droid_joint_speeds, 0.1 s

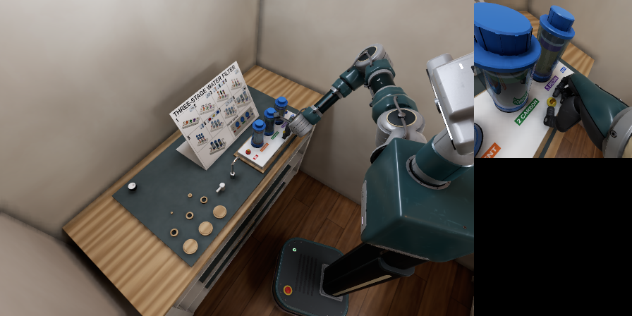R joints 70 84 -118 117 28 -77 161, 342 -459 41, 24 -2 -97, -10 -99 0, 13, tips 18 27 107, 18 65 109, 7 45 65, -10 42 57, -22 41 52. Torso joints 767. Base. Camera 338 348 954, 17 -54 -82, -96 -29 0

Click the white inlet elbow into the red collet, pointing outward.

[0.03, 0.05, 0.02, 0.06, 0.02, -0.04, -0.05, 0.85, 0.000, 0.000, 0.000, 0.000, 0.000, 0.000, 0.000, 0.000, 0.000, 0.000, 0.000, 0.000, 0.000, 0.000, 0.000, 0.001, 0.000, 0.000, 0.00]
